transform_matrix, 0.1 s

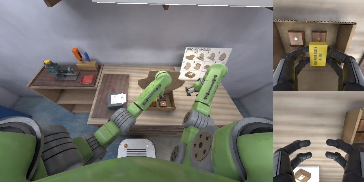R 471 -417 124, 4 0 -100, 0 100 0, 37, tips 18 -26 130, 18 26 130, -18 26 131, -18 -26 131. L 463 -127 85, 10 0 -99, 2 100 0, 39, tips 19 26 146, 18 -29 146, -18 -29 146, -18 27 146. Base. Head 0 57. Camera 103 28 725, 54 -1 -84, 0 -100 2
right matrix: -0.999 -0.001 0.041 0.471 -0.001 1.000 -0.001 -0.417 -0.041 -0.001 -0.999 0.124; gripper: 0.037; thumb: 0.018 -0.026 0.130; index: 0.018 0.026 0.130; middle: -0.018 0.026 0.131; ring: -0.018 -0.026 0.131
left matrix: -0.994 0.024 0.104 0.463 0.025 1.000 0.001 -0.127 -0.104 0.004 -0.995 0.085; gripper: 0.039; thumb: 0.019 0.026 0.146; index: 0.018 -0.029 0.146; middle: -0.018 -0.029 0.146; ring: -0.018 0.027 0.146
base: 0.000 0.000 0.000
head: 0.002 0.995

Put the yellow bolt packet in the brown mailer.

right matrix: -0.999 0.000 0.042 0.471 0.000 1.000 0.000 -0.417 -0.042 0.000 -0.999 0.124; index: 0.018 0.027 0.130; ring: -0.018 -0.025 0.130
left matrix: -0.994 0.024 0.106 0.463 0.024 1.000 -0.001 -0.126 -0.106 0.002 -0.994 0.058; gripper: 0.025; thumb: 0.019 0.011 0.141; index: 0.018 -0.005 0.139; middle: -0.018 -0.005 0.139; ring: -0.018 0.004 0.139
head: 0.001 0.993
